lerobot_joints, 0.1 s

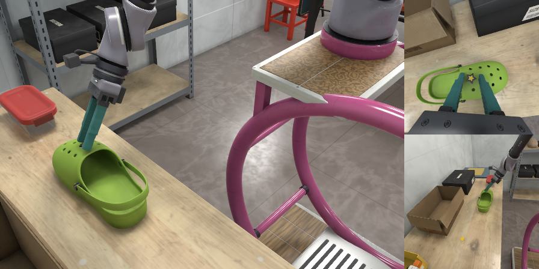R joints -74 51 -15 103 94 31 74, 465 556 115, -5 57 -82, 94 -26 -24, 34. Camera -170 848 648, 55 -56 -62, -71 -71 0
{"j1.pos": -74.3, "j2.pos": 51.0, "j3.pos": -14.8, "j4.pos": 102.6, "j5.pos": 94.2, "j6.pos": 31.1, "j7.pos": 74.2, "grip.pos": 42}

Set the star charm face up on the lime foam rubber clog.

{"j1.pos": -74.1, "j2.pos": 50.5, "j3.pos": -14.8, "j4.pos": 101.4, "j5.pos": 86.9, "j6.pos": 31.2, "j7.pos": 81.1, "grip.pos": 49}
